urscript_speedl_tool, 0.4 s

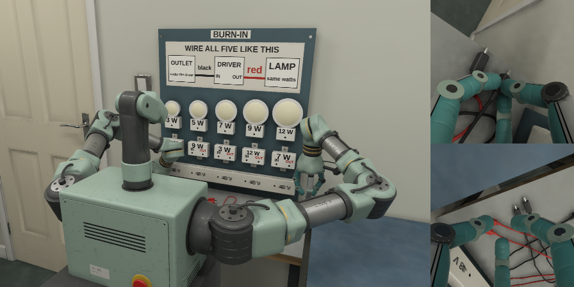R 328 450 959, 5 99 11, -95 8 -29, 24, tips 0 -20 147, 17 10 147, -17 10 147. L -272 555 1283, -47 76 45, -55 -65 52, 5, tips 0 6 142, 12 -3 145, -11 -4 144. Base. Camera 583, 1 28 96, 100 -2 0

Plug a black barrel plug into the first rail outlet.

speedl(in_tool([0.000, 0.000, 0.000, 0.00, 0.00, 0.00]), a=5) # right
rq_move(212) # right
set_thumb([0.000, 0.000, 0.000]) # right
set_index([0.000, 0.000, 0.000]) # right
set_middle([0.000, 0.000, 0.000]) # right
speedl(in_tool([0.087, 0.016, -0.104, 0.05, -0.53, 0.56]), a=5) # left
rq_move(253) # left
set_thumb([0.000, 0.000, 0.000]) # left
set_index([-0.002, -0.003, 0.000]) # left
set_middle([0.000, 0.000, 0.000]) # left
set_base([0.000, 0.000, 0.000])
